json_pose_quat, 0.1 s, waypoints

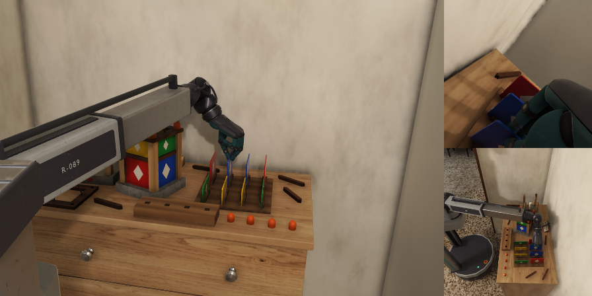R 724 -467 1044, -1 0 -100, -18 -98 0, 0, tips 15 40 123, 23 54 121, 6 54 124, -8 30 71, -16 30 62. Base. Camera -509 -372 1492, 94 -5 -33, -4 -100 3
{"arm": {"position": [0.724, -0.467, 1.044], "rotation": [0.001, -0.996, 0.092, 0.003], "gripper": 0.000, "thumb": [0.015, 0.040, 0.123], "index": [0.023, 0.054, 0.121], "middle": [0.006, 0.054, 0.124], "ring": [-0.008, 0.030, 0.071], "little": [-0.016, 0.030, 0.062]}, "base": [0.000, 0.000, 0.000]}

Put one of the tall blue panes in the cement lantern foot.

{"arm": {"position": [0.724, -0.467, 1.074], "gripper": 0.001, "thumb": [0.016, 0.054, 0.117], "index": [0.022, 0.049, 0.119], "middle": [0.005, 0.044, 0.120], "ring": [-0.008, 0.029, 0.067], "little": [-0.016, 0.030, 0.059]}}
